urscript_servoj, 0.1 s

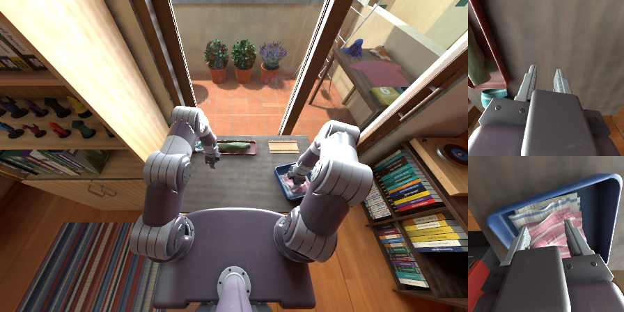R joints 25 40 51 80 0 10 -123, 370 -331 51, 0 0 -100, 99 14 0, 66. L joints -10 58 16 87 0 18 -95, 477 119 75, 1 0 -100, -97 26 -1, 34. Torso joints 828. Base. Head 0 57. Camera 13 -1 891, 54 0 -84, 0 -100 0
servoj([0.4319, 0.6981, 0.8841, 1.3906, 0.0040, 0.1707, -2.1428]) # right
rq_move(77) # right
servoj([-0.1668, 1.0187, 0.2787, 1.5123, -0.0070, 0.3221, -1.6578]) # left
rq_move(163) # left
set_torso([0.828])
set_base([0.000, 0.000, 0.0000])
set_head([0.0004, 1.0015])

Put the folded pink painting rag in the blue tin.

servoj([0.4487, 0.6817, 0.8687, 1.3953, 0.0086, 0.1989, -2.0158]) # right
set_base([0.000, 0.000, 0.0002])
set_head([-0.0018, 1.0011])
